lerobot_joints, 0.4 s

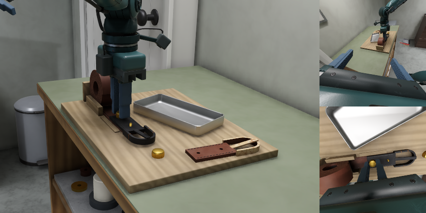R joints -60 137 52 105 -72 70 -137, 454 -221 43, 0 0 -100, 14 -99 0, 20. L joints 19 40 17 144 -88 80 -27, 351 161 217, 49 -80 -33, -85 -36 -38, 110. Torso joints 345. Base. Camera 197 -920 329, 41 84 -35, 90 -43 4
{"right_j1.pos": -59.6, "right_j2.pos": 136.9, "right_j3.pos": 51.8, "right_j4.pos": 104.8, "right_j5.pos": -72.2, "right_j6.pos": 69.7, "right_j7.pos": -136.6, "right_grip.pos": 18, "left_j1.pos": 18.9, "left_j2.pos": 40.4, "left_j3.pos": 17.0, "left_j4.pos": 143.8, "left_j5.pos": -87.9, "left_j6.pos": 80.2, "left_j7.pos": -26.8, "left_grip.pos": 100, "t1.pos": 344.6, "forward.pos": 0.0, "left.pos": 0.0, "turn_left.pos": 0.0}

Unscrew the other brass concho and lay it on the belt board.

{"right_j1.pos": -60.4, "right_j2.pos": 136.9, "right_j3.pos": 52.9, "right_j4.pos": 104.8, "right_j5.pos": -73.2, "right_j6.pos": 70.5, "right_j7.pos": -158.9, "right_grip.pos": 32, "left_j1.pos": 18.9, "left_j2.pos": 40.4, "left_j3.pos": 17.0, "left_j4.pos": 143.8, "left_j5.pos": -87.9, "left_j6.pos": 80.2, "left_j7.pos": -26.8, "left_grip.pos": 100, "t1.pos": 344.5, "forward.pos": 0.1, "left.pos": 0.0, "turn_left.pos": 0.0}
